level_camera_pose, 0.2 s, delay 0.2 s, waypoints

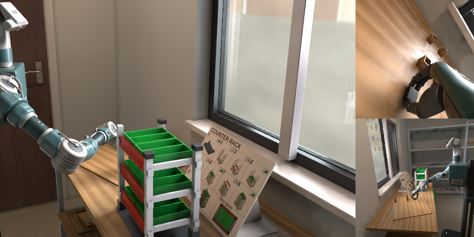R -206 751 1629, 12 99 -12, 69 0 72, 24, tips 15 25 125, 24 64 125, 6 65 125, -10 41 66, -21 39 60. Base. Camera 776, 1 30 95, 100 -2 0
R448688657512599488569500572024t500500500i500500500m500500500r500500500l500500500 B500500500

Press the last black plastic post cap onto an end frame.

R448685657512599489569500572007t502518495i499492498m499494497r500500495l501501495
